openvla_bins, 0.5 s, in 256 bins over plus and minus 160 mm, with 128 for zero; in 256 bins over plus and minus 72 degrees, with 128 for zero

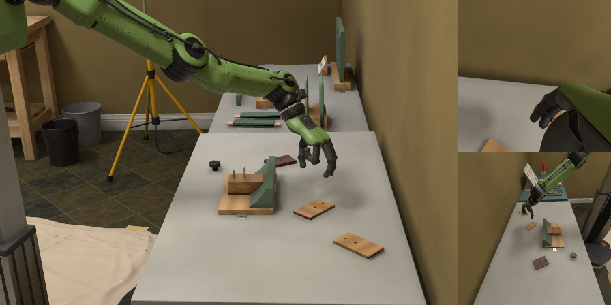R 219 37 1634, 5 93 37, 68 24 -69, 66, tips 15 6 125, 24 87 125, 6 87 125, -10 40 66. Base. Camera 771, -5 -93 -37

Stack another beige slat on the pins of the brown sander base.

128 140 132 128 128 128 177 128 128 128 128 128 128 128 128 128 128 128 128 128 128 128
